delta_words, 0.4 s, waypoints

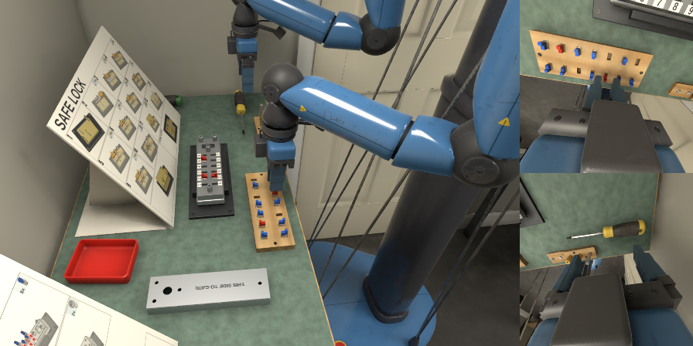R -29 461 900, 0 100 0, -13 0 99, 94. L 44 517 553, -1 100 0, -13 0 99, 20. Base. Camera 575, 1 67 74, 100 -2 0

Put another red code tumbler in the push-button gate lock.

L right 2 down 1 near 1 tipaway 0 B500500500
